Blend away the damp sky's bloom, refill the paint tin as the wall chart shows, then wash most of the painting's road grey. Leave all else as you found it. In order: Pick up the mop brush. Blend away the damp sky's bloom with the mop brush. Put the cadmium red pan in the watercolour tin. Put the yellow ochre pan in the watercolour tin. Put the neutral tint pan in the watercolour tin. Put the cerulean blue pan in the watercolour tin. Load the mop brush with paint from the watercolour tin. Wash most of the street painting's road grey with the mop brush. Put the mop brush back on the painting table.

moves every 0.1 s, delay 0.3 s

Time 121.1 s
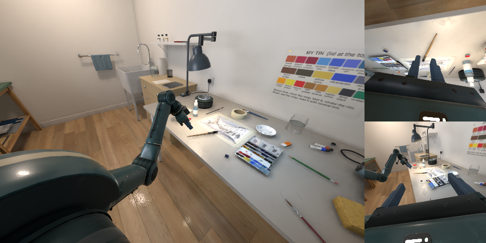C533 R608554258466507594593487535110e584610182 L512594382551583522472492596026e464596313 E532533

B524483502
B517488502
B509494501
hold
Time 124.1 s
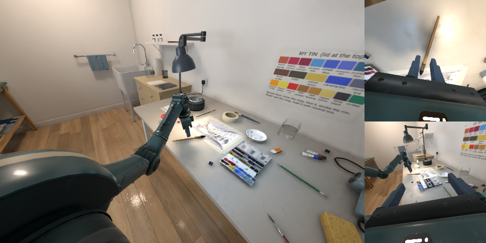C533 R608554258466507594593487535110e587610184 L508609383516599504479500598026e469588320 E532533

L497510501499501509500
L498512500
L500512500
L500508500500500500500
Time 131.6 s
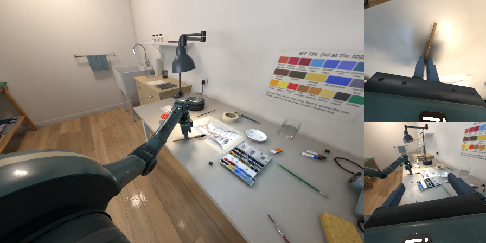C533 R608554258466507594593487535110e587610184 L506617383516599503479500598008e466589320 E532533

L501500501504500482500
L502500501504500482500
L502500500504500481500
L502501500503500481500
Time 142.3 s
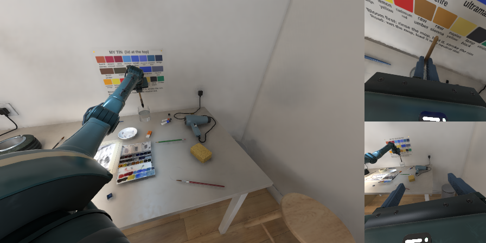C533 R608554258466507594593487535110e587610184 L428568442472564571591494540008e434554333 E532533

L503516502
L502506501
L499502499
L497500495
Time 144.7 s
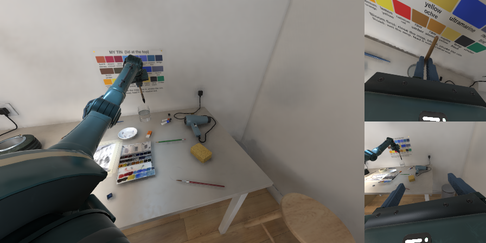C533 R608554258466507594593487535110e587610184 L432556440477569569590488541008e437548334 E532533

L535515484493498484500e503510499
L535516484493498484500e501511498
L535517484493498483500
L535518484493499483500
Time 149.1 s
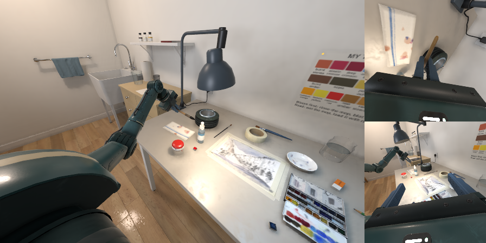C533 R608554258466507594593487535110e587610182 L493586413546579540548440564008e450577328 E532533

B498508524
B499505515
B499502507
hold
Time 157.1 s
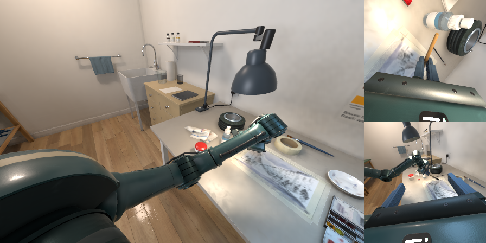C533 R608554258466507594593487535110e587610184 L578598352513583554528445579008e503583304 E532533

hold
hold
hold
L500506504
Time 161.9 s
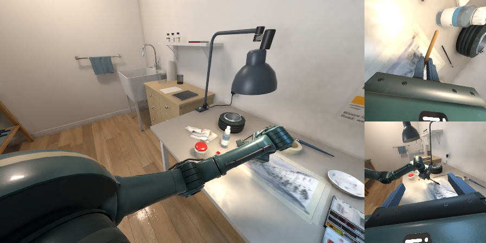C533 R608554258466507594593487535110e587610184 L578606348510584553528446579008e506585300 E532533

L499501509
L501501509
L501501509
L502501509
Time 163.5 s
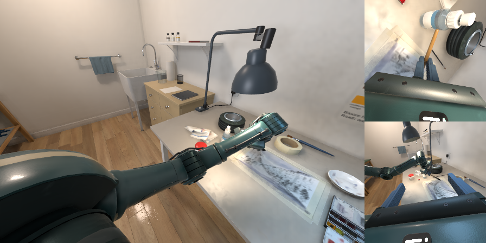C533 R608554258466507594593487535110e587610184 L578600358508584554528446580008e507578305 E532533

L494499500500501500500
L486497500501503500500
L474496501502504500500
L463495500502505500500
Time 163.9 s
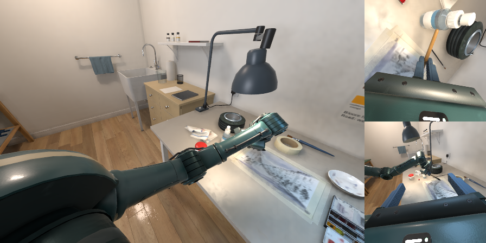C533 R608554258466507594593487535110e587610184 L578600358509584554528446580008e507578305 E532533

L455493498503507501500
L451491496503507501500e456522510
L450491495503507501500e455518509
L450491495503508501500e455515507
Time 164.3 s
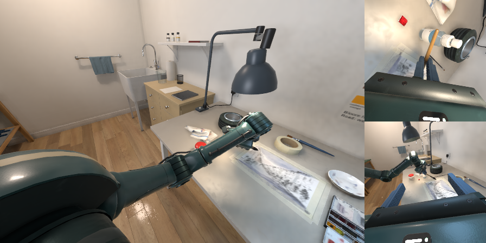C533 R608554258466507594593487535110e587610184 L565598357513582555534444576008e497586307 E532533

L451491494503508501500e457513505
L451491494503507501500e457510503
L451491494503507501500e456508501
L451491494503507502500e454505500
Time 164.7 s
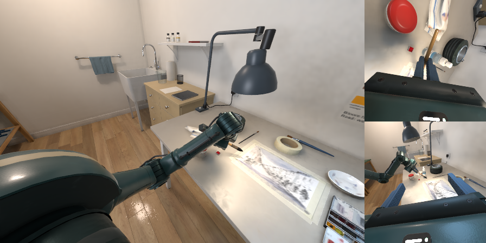C533 R608554258466507594593487535110e587610184 L544595354519580558543441568008e478595311 E532533

L450491496503508501500
L451491498503508501500
L450493500503507501500
L450494502503507501500
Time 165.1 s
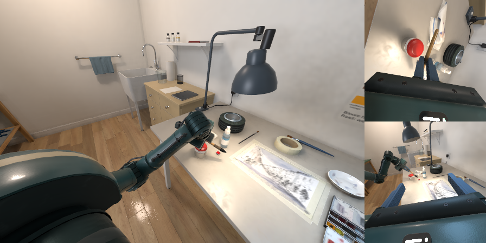C533 R608554258466507594593487535110e587610184 L523590351524577559552438559008e458599311 E532533

L449495505503507501500e441493482
L449496507504507501500e441490476
L450497508504508501500e447492470
L450497508504508501500e457495465
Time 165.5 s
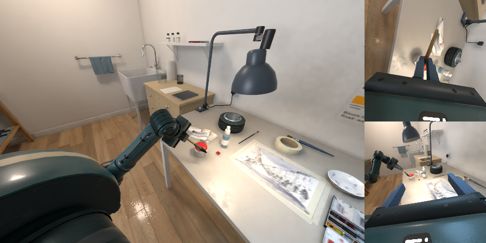C533 R608554258466507594593487535110e587610184 L501587351531575559559436550008e435599307 E532533

L453496507503506501500
L458497506503505501500
L469498505502504501500
L481499503501502501500
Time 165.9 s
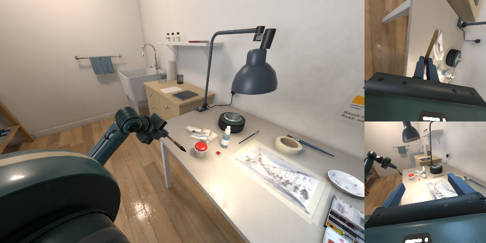C533 R608554258466507594593487535110e587610184 L480585354537572559565435538008e413596294 E532533

L491499501
hold
hold
hold
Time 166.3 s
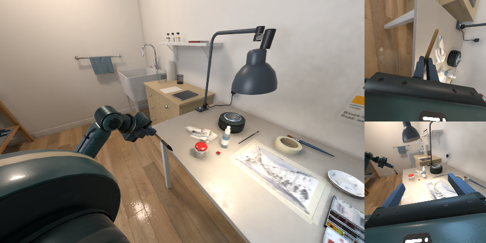C533 R608554258466507594593487535110e587610184 L469584355540571558568435533008e407596284 E532533

hold
R498502503498500499460
R495506507495500498460
R490511514492500496460
R486515520488499494460
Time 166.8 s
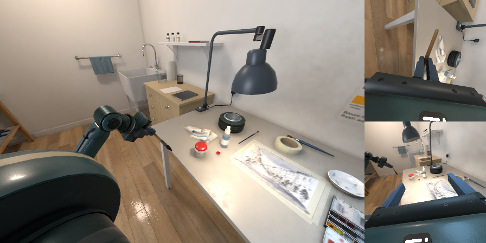C533 R608554258466507594593487535110e587610184 L469584355540571558568435533008e407596284 E532533

R483518524485499493460
R482520525484499493460
R481521526483499492460e524485506
R482520526483499492500e526483512
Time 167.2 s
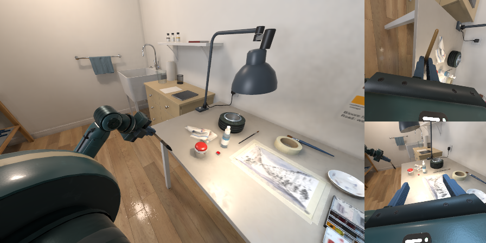C533 R604558263466520592592486537082e590608182 L469584355540571558568435533008e407596284 E532533

R482520526483499492500e527481517
R481521527483499493500e526481524
R479523531484498493500e523483535
R478524535484497493500e516487546
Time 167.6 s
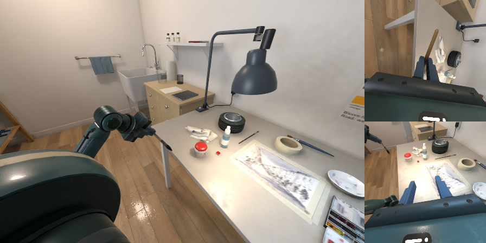C533 R596567275468546583590486542046e600601184 L469584355540571558568435533008e407596284 E532533

R477523538486497495500 L500500501
R476521541488496498500
R477521542491495500500
R477520543493494501500
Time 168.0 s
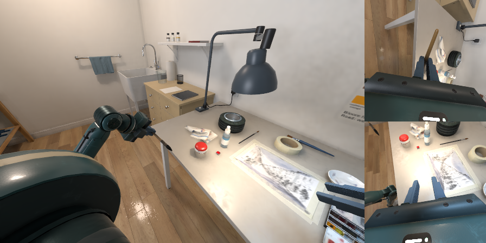C533 R587577288472568568587487548033e610594199 L469584355540571558568435533008e407596284 E532533

R476520544494495501500
R476520544494495501500
R476520544495496501500
R477520544496497501500
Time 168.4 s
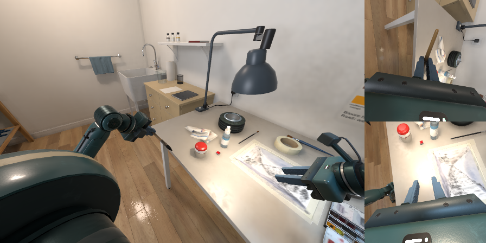C533 R577587306469578555583494556033e607592220 L469584355540571558568435533008e407596284 E532533

R476520544
R475520544499499500500
R477519540
R479517536
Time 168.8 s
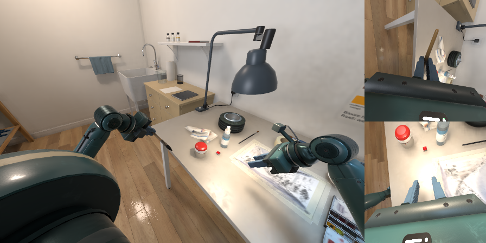C533 R567596325465582546579499561033e599590237 L469584355540571558568435533008e407596284 E532533

R484512527501500501500
R490507517
R495503508
hold
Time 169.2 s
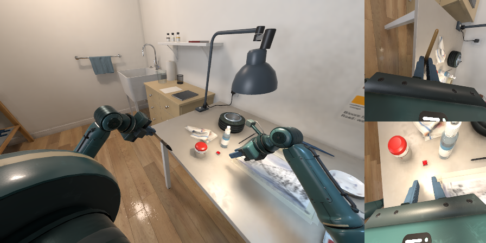C533 R558604342465582544579500562033e589588249 L469584355540571558568435533008e407596284 E532533

hold
hold
hold
hold
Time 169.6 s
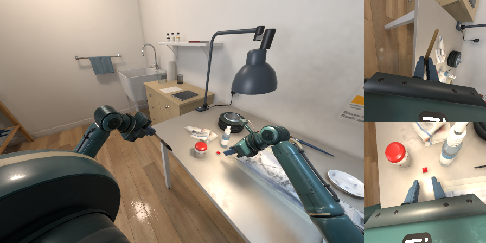C533 R555606346464582545579500562033e585587252 L469584355540571558568435533008e407596284 E532533

hold
R498503503
R495506508
R489511515500499500500
R485516519
R484518519500499500500
R487517516500499500500
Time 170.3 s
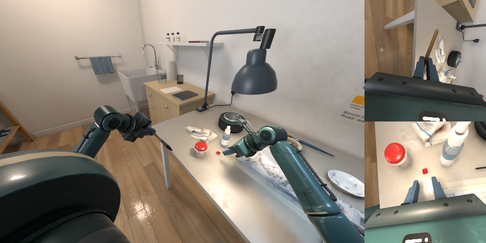C533 R554608348464582545579500562033e584586253 L469584355540571558568435533008e407596284 E532533

R493514510
R497511505
R499507501
hold
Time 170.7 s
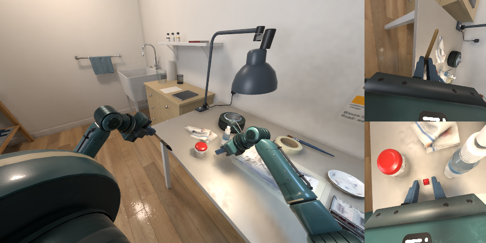C533 R548615356464582544577500563033e577584258 L469584355540571558568435533008e407596284 E532533

R500500500
hold
hold
hold
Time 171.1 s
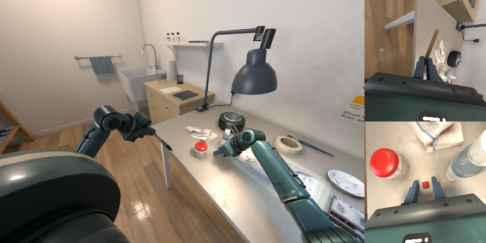C533 R547618357464582544577500563033e575584259 L469584355540571558568435533008e407596284 E532533

hold
R500500500500500500468
hold
hold
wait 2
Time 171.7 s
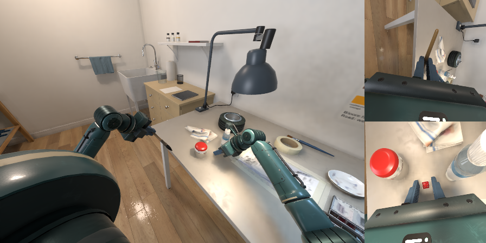C533 R547618357464582544577500563027e575584259 L469584355540571558568435533008e407596284 E532533

hold
R500498500
R500494500
R500488500
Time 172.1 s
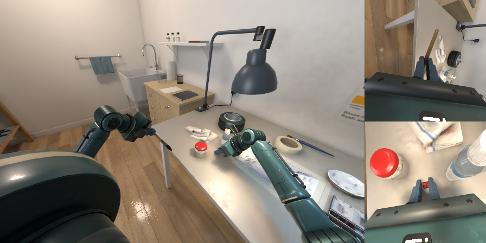C533 R547618357464582544577500563017e575584259 L469584355540571558568435533008e407596284 E532533

R500483500e506492503
R500482500
R500486500
R500492500
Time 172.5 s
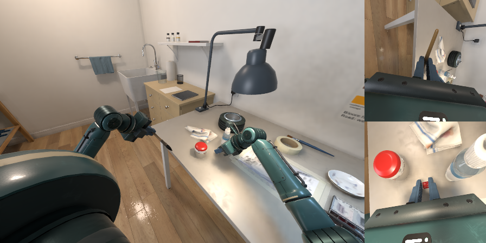C533 R547615357464582544577500563017e576583259 L469584355540571558568435533008e407596284 E532533

hold
hold
hold
E492500
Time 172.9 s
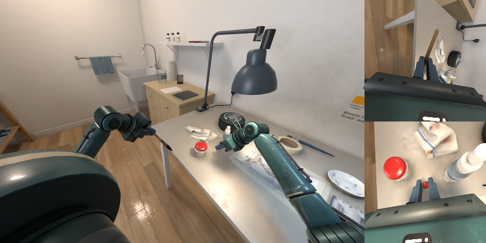C533 R547610357464582544577500563017e577581260 L469585355540571558568435533008e407596284 E532533

E471500
E439500
E405500
E379500
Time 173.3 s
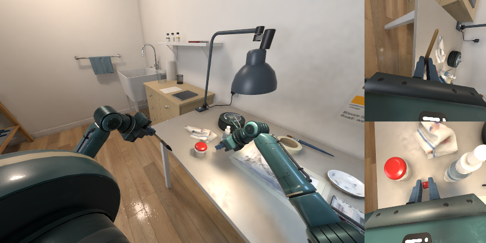C533 R546609357463582544577500564017e577581260 L468585355539571558568435534008e406596284 E532533

E364500
E364500
E377500
E402500
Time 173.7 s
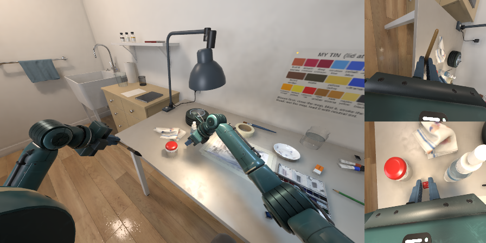C533 R499609364451582529551500586017e560581284 L426585336517571568553435554008e392596248 E512533

E438500
hold
hold
hold
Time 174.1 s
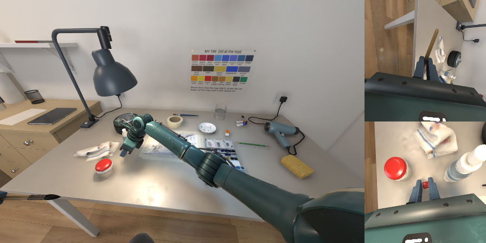C533 R426609342443582499499500600017e521581306 L378585280479571567517435574008e395596187 E481533

hold
hold
hold
R505500504500501500500
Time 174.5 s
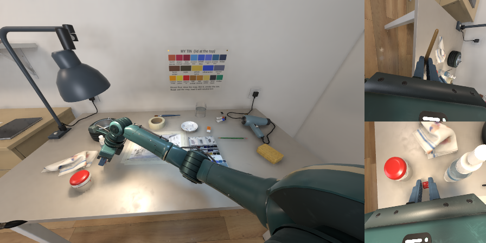C533 R414609334443582493488500599017e512581307 L373585267472571565509435575008e400596176 E475533

R512499510500503500500
R523499518500507500500
R532499525500510500500
R539498531500511500500
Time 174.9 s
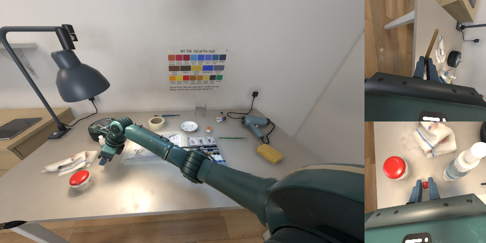C533 R415609335443582494489500599017e512581308 L373585267472571565509435575008e400596176 E475533

R543498534500512500500
R543498534500513500500
R543499533500513500500e532504508
R543499534500513499500
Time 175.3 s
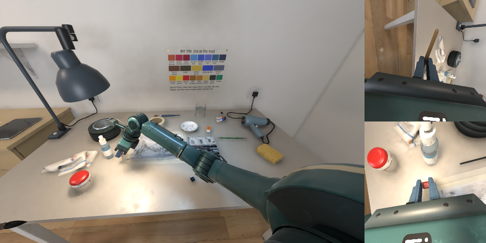C533 R430608346443582503504500600017e523585311 L373585267472571565509435575008e400596176 E475533

R544499534500513500500
R544498534500513500500
R544498534500513500500
R543498534500513499500e525497505
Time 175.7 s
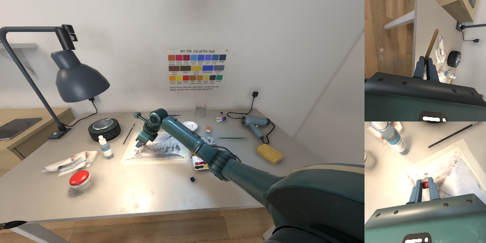C533 R449608361444582514524500597017e537588314 L373585267472571565509435575008e400596176 E475533

R543498534500513500500
R540498531500512500500
R536499527500511500500
R527499520500508500500
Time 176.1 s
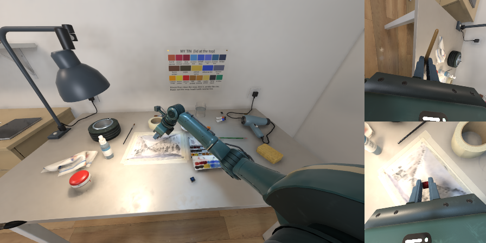C533 R468607376448582524542500591017e548588315 L373585267472571565508435575008e400596176 E475533

R517500513500505499500
R508500506
hold
hold
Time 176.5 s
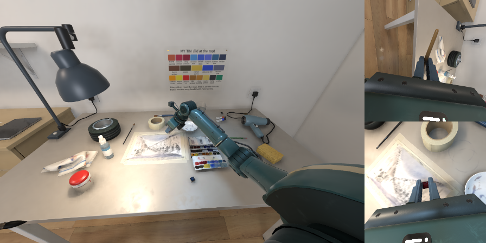C533 R482606386452582531555500584017e555587316 L373584267472571565509435575008e400596176 E475533

hold
B500501499
B500503497
B500506494
B500509490
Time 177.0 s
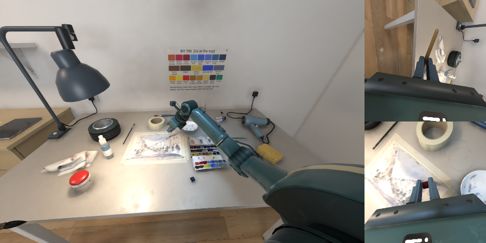C533 R483606387453582532556500583017e556586316 L373584267472571565509435575008e400596176 E475533

B500512487
B500515484
B501518481
B501521477
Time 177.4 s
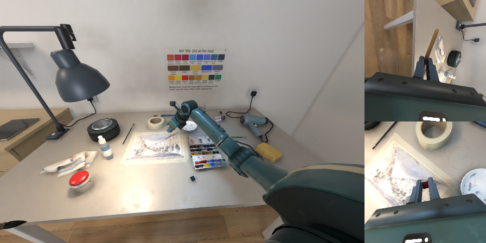C533 R483606387453582532556500583017e556586316 L373584267472571565509435575008e400596176 E475533

B501524475
B500527473
B500529470
B501530468
